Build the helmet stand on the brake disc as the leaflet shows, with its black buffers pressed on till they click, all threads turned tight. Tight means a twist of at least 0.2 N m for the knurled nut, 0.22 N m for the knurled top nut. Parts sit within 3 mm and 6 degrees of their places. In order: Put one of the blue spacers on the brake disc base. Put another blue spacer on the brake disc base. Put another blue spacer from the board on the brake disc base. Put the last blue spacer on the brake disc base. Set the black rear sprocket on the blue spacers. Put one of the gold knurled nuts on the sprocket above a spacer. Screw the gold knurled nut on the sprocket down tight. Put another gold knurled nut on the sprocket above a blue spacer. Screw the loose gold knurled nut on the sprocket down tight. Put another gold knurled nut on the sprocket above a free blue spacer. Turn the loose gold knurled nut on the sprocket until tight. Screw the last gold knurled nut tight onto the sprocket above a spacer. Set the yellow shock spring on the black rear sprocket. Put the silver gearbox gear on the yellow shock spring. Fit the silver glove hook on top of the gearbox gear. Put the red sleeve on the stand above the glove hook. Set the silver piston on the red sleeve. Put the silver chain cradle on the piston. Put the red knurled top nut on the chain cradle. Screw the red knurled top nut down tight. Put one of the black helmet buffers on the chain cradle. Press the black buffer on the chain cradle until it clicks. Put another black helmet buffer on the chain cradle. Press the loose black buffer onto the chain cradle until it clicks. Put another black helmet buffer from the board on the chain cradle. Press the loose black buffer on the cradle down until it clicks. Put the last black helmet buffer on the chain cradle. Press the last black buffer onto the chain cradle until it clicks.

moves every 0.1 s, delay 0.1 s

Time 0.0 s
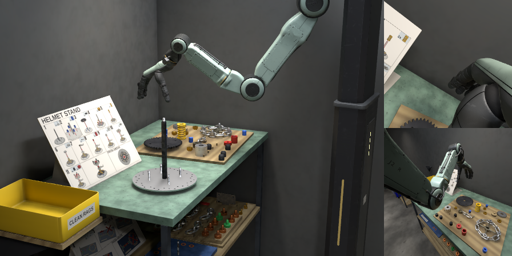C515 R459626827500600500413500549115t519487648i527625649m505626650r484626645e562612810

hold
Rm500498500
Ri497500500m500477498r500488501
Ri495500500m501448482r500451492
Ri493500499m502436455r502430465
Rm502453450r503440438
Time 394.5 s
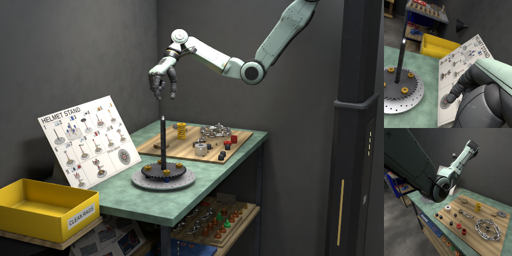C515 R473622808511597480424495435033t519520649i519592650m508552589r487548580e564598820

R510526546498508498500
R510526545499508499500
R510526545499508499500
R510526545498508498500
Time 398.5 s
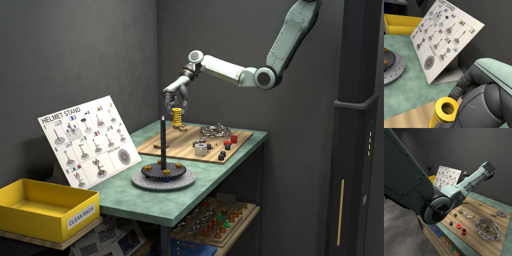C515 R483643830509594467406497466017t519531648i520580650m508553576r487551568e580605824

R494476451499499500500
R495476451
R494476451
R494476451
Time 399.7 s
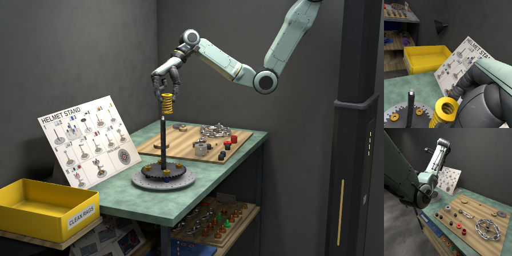C515 R475613764509594467406497465017t520531648i520580650m508554575r487552567e572603802

R495486455
R496497464
R498503477
R500502491499500500500
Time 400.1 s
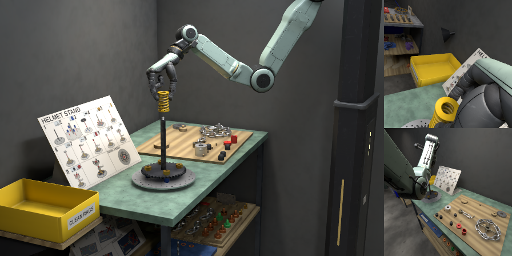C515 R473608745510594467406497465017t520531648i520580650m508554575r487552567e567600794

hold
hold
hold
R500505501
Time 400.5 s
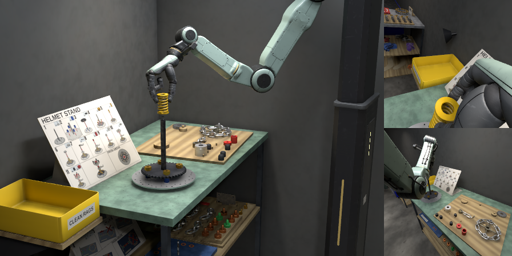C515 R473608742510594466406497465017t520531648i520580650m508554575r487552567e567600793

R499511501
R500514501
R500513501
R500514501
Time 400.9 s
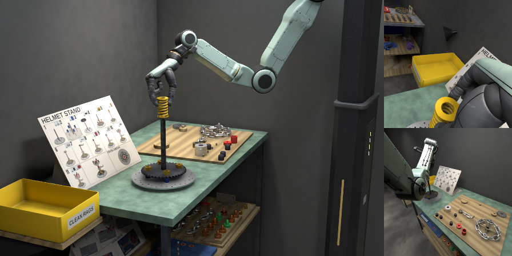C515 R473612742510594466406497465017t520531648i520580650m508554575r487552567e568601793

R500517500
R501526500
R501535500
R500541500
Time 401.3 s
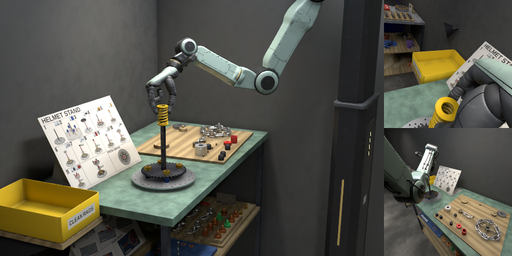C515 R473621743510594466406497465017t520531648i520580650m508554575r487552567e572603794

R500543501
R500544501
R501544501
R500544500
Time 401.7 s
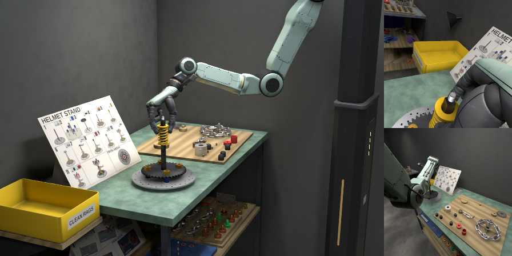C515 R473640742510594466406498465017t520531648i520580650m508554575r487552567e576605795

R500543500t502514497i502487497
R501537501t501505499i501495499
R501528501t500499500i500501500
R500515500
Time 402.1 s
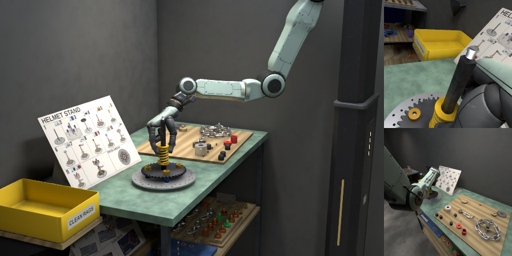C515 R473659743510594466406498465018t520531648i520581650m508554575r487552567e578606795

Rt500499500
Ri500501500
Rt500497500i500503500
Rt500493500i500507500m500499504r500498504
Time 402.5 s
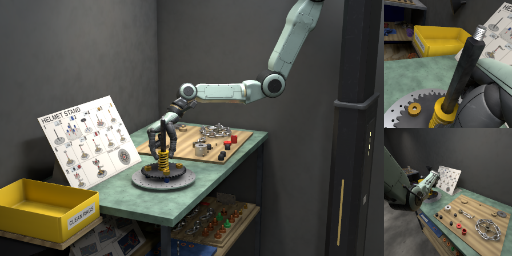C515 R473662742510594466406497465021t520529648i520583650m508554575r487552567e578606795

Rt499491500i499509500m500498508r500498506
Rt499494500m500499510r500499506
Rt500497500m500499508r500499507
Rm500500506r500499506
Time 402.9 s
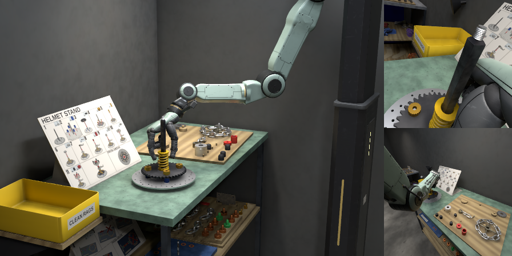C515 R473662742510594466406497465032t519521648i519592650m508552584r487550573e578606795

R499494506500502500500r500498505
R498485515500505500500r500499503
R496482527500509500500t500497500i500503500
R495489539499514500500t500493500i500506500m500500501
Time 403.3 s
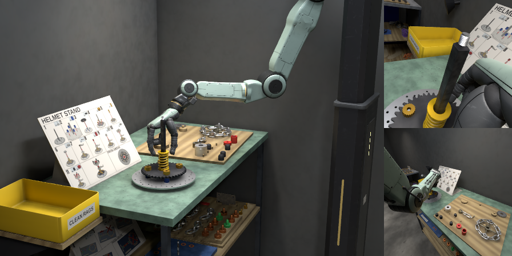C515 R472658747508594466404497471033t520520648i519592650m508552589r487548579e579606796

R496497545499517500500t500492500i500508500
R498502546499518500500
R499504546500519500500
R500505547500519500500
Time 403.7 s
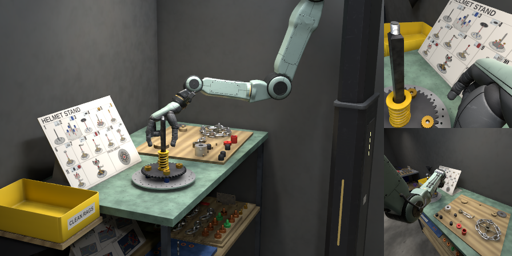C515 R470657766499593463400497496045t520512648i519600650m508552590r487548580e586609801

R501504547500518500500
R503504546500518500500
R504504546500518500500
R505504546500519500500
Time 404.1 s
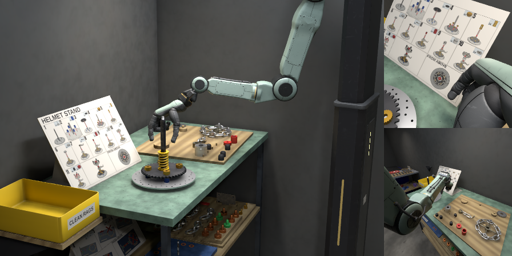C515 R471659787489593464403497523045t520512648i519601650m508552590r487548580e593611804

R506503546500519500500
R507503547500518500500
R507503547500518501500
R508503546500519501500
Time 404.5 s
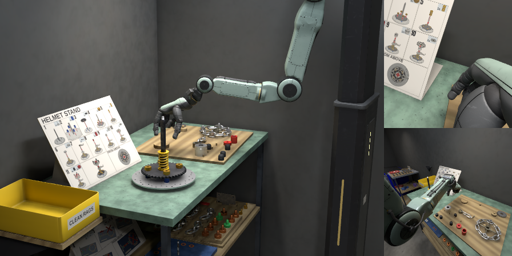C515 R473660807479592467413497549045t520512648i519601650m508552590r487548580e598612806

R508503546500519500500
R507503546501518500500
R507504546501518500500
R506505545501519500500
